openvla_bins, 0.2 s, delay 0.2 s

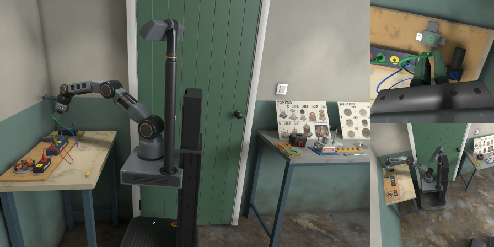R -813 -37 1458, -46 88 12, -45 -35 82, 10. Base. Camera 631, 5 -95 -32

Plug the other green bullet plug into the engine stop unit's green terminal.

125 147 133 127 128 129 0 128 128 128
